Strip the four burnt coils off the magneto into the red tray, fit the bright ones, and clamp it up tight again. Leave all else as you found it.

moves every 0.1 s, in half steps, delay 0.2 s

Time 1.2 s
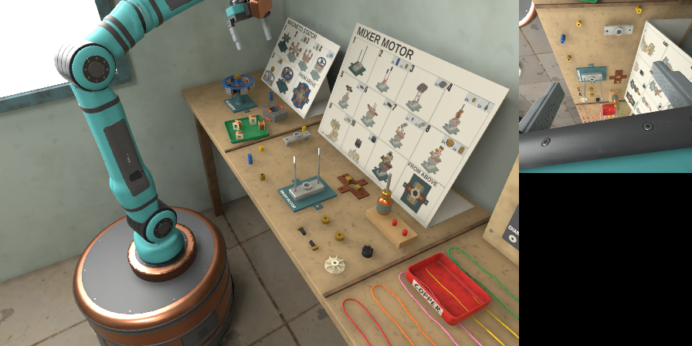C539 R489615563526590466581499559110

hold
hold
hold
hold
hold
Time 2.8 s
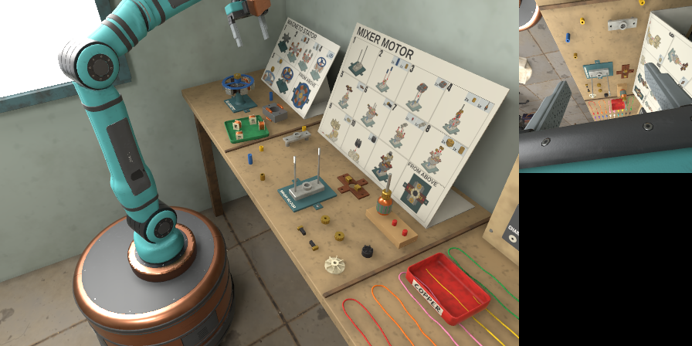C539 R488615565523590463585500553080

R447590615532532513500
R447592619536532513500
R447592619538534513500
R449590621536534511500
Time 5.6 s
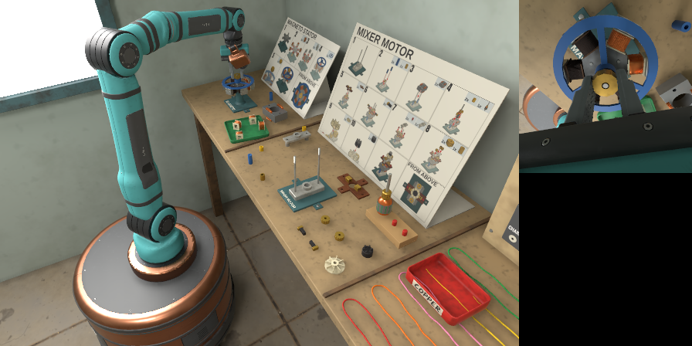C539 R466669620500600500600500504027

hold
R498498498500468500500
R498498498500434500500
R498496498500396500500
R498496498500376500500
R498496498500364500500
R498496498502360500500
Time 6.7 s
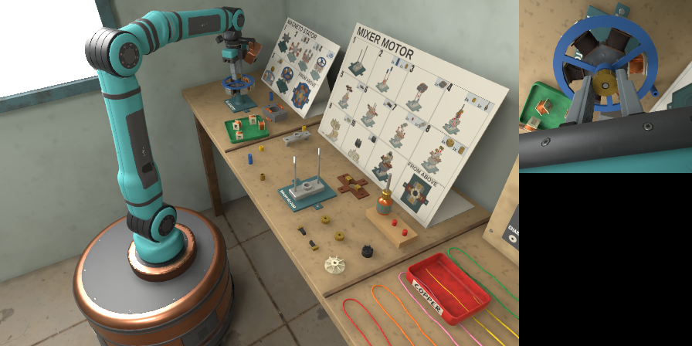C539 R466669620500600500540500592027

R498496498500360500500
R498496498500360500500
R498496498500360500500
R498496498500362500500
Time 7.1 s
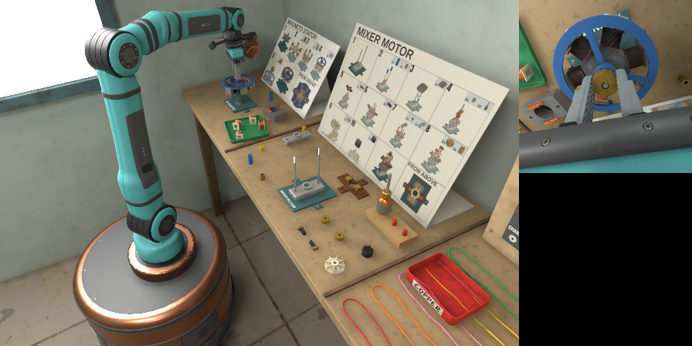C539 R466669620500600500460500592027

R498496498500362500500
R498496498500360500500
R498496498500360500500
R498496498500360500500
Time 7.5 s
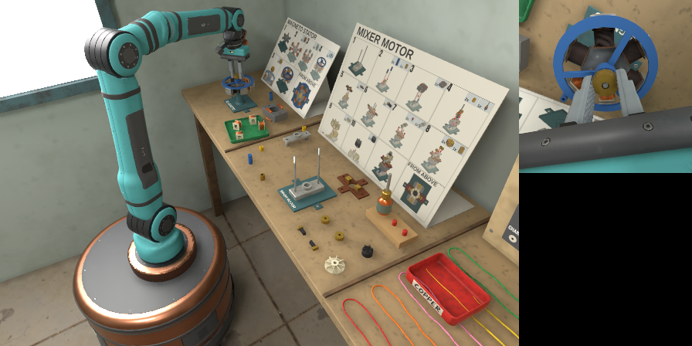C539 R466669620500600500405500533027

R498496498500360500500
R498496498500360500500
R498496498500360500500
R498496498500360500500
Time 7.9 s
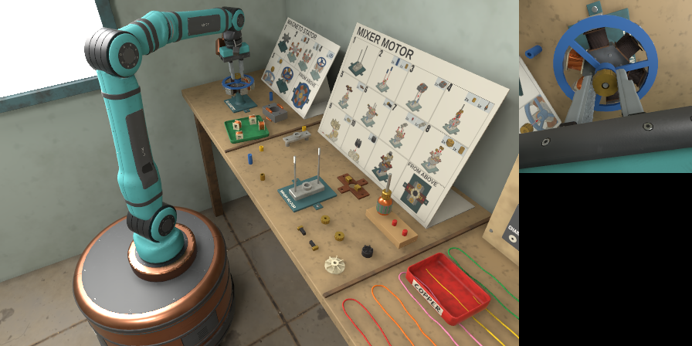C539 R466669620500600500412500452027

R498496498500360500500
R498496498500360500500
R498496498500362500500
R498496498500374500500
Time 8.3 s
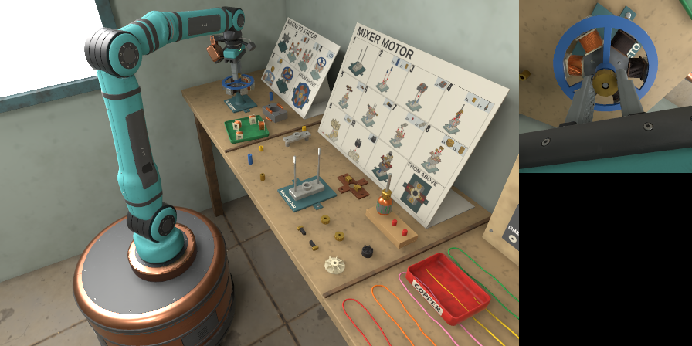C539 R466669620500600500476500403027

R498496498500390500500
R498496498500422500500
R498496498500454498511
R498496498500480498500
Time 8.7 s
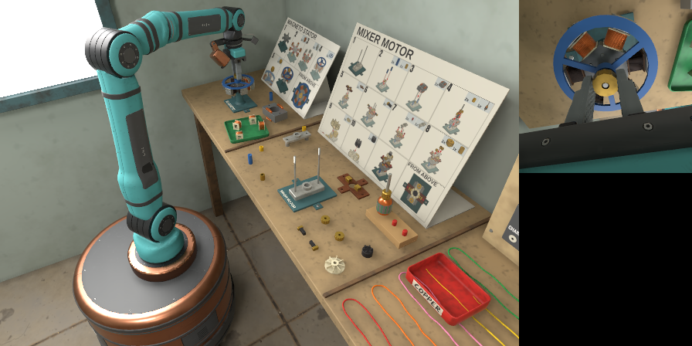C539 R466669620500600500550500413027

hold
hold
R498498498500504500500
R498498498500530500500
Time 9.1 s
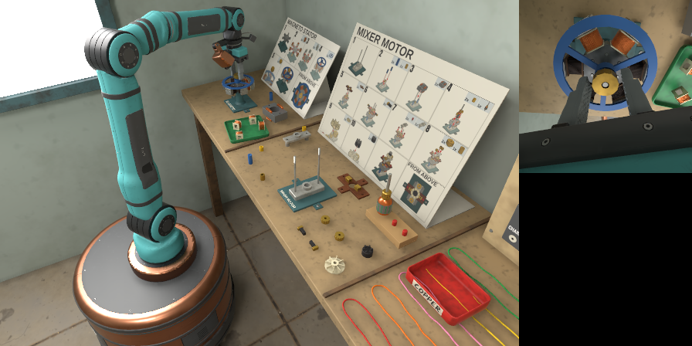C539 R466669620500600500567500426038

R498498498500562500500
R498498498500598500500
R498498498500620500500
R498498498500632500500
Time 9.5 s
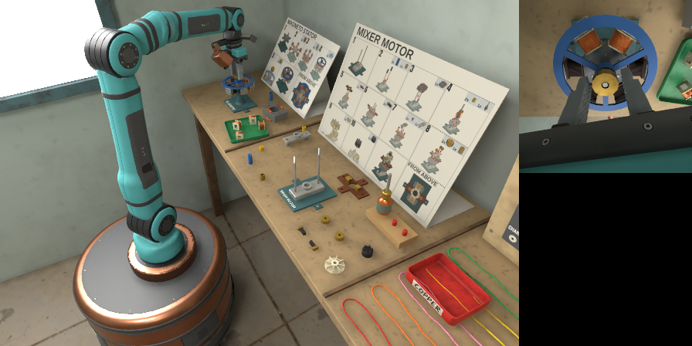C539 R466669620500600500556500417038

R498498498500634500500
R498496498502636500500
R498496498502636500500
R498496498502636500500
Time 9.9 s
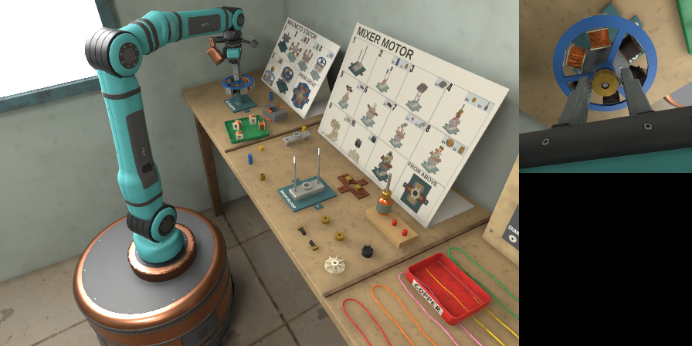C539 R466669620500600499486499401038

R498498498500636500500
R498498500500634500500
R498498498500636500500
R498498498500636500500
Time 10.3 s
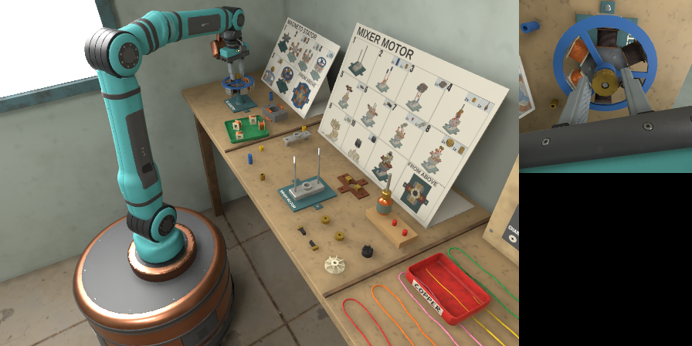C539 R466669620500600500419500442038

R498498498500636500500
R498496498500634498500
R498496498500634498500
R498496498500636498500
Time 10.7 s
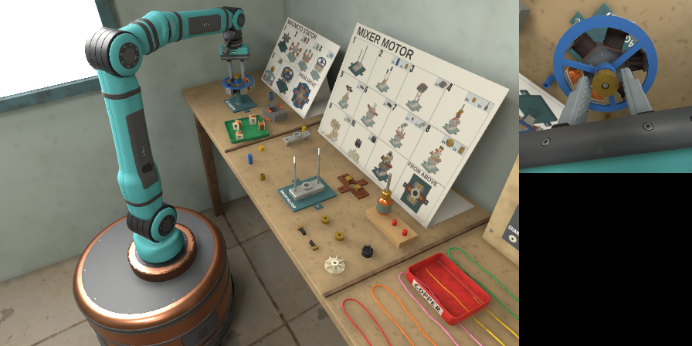C539 R466669620499600500402499519038

R498498498500636500500
R498498498500636500500
R498498498500636500500
R498496498500636498500
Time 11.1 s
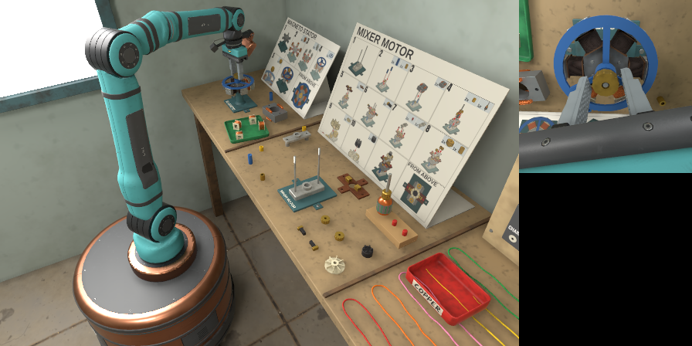C539 R466669620500600500445500584038

R498496498500636498500
R498498500500634498500
R498498498500634500500
R498498498500634500500
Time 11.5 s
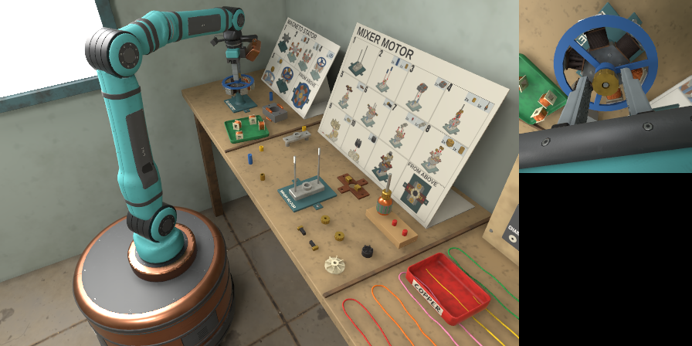C539 R466669620500600500523500597038

R498496498500636500500
R498496498500628500500
R498498500500614500500
R498498498500584500500
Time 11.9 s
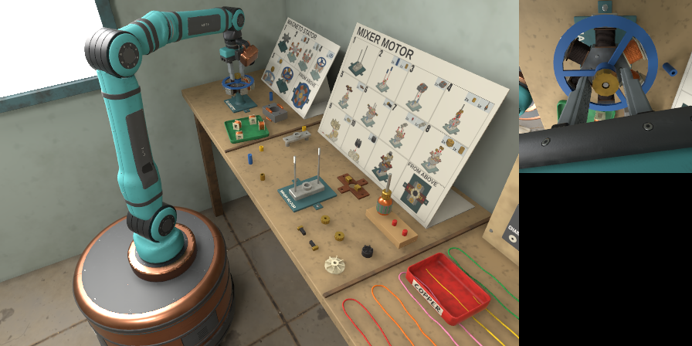C539 R466669619500600500586500552038

R498498498500552500462
R498496498500524500500
hold
hold
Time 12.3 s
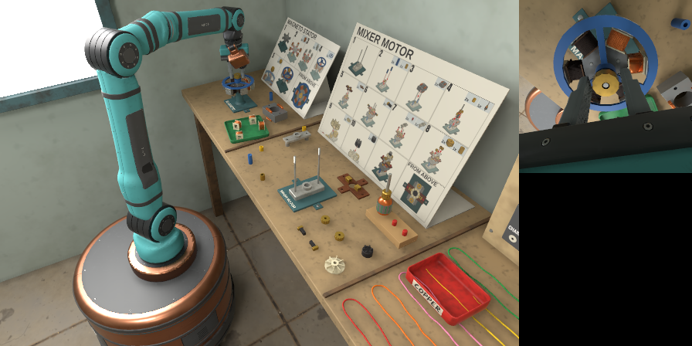C539 R466669620500600500600500498028

hold
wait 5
R498494498500468500500
R498494498500432500500
R498494498500396500500
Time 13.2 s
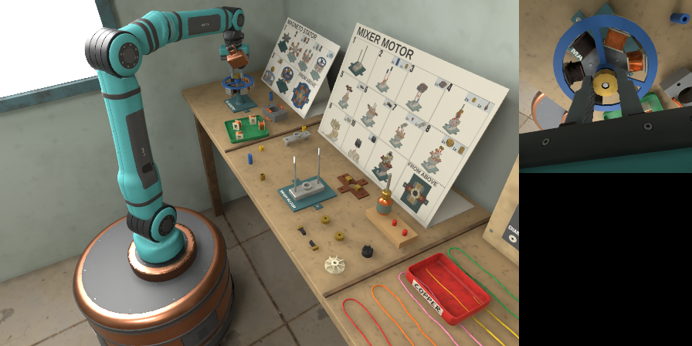C539 R466669620500600500600500495027

R498494498500378500500
R498494498500370500500
R498494498500366500500
R498494498500364500500
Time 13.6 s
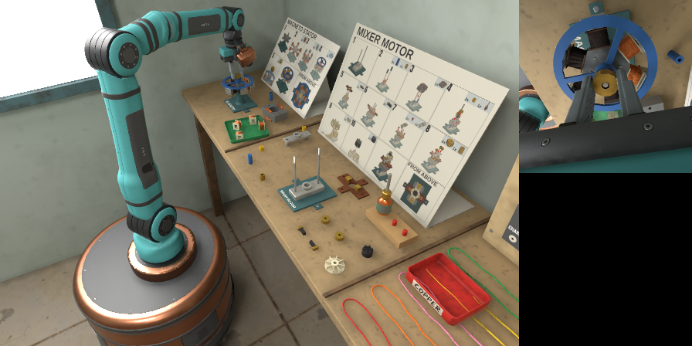C539 R466669620500600500586500552027

R498494498500364500500
R498494498500364500500
R498494498500364500500
R498494498500364500500
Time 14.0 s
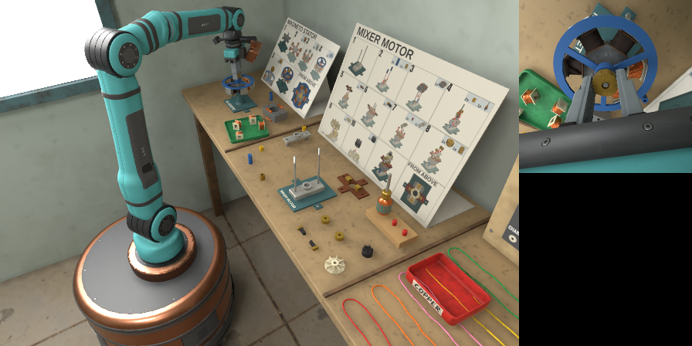C539 R466669620500600500522500597027

R498494498500364500500
R498494498500364500500
R498494498500364500500
R498494498500366500500
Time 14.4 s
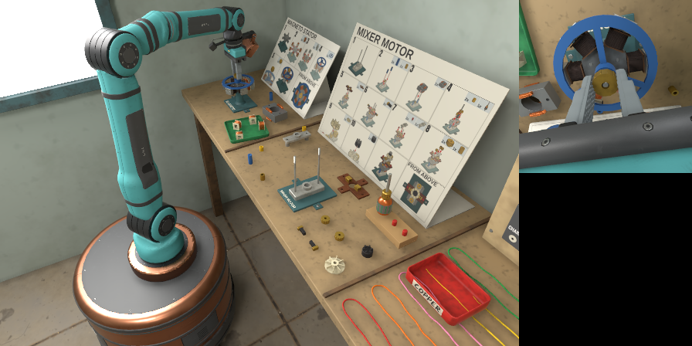C539 R466669620500600500445500584027

R498494498500366500500
R498494498500364500500
R498494498500364500500
R498494498500364500500
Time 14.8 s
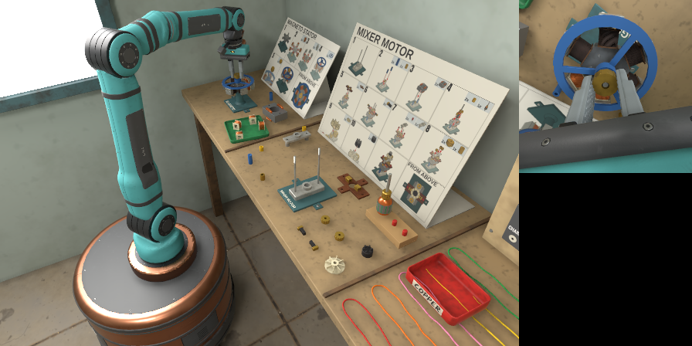C539 R466669620500600500402500519027

R498494498500364500500
R498494498500364500500
R498494498500364500500
R498494498500364500500
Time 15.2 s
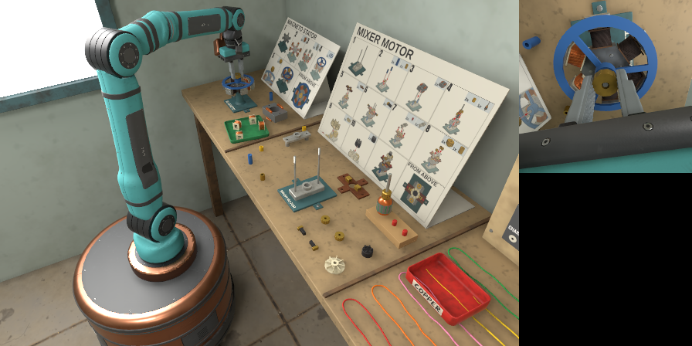C539 R466669620500600500419500442027

R498494498500364500500
R498494498500364500500
R498494498500366500500
R498494498500374500500
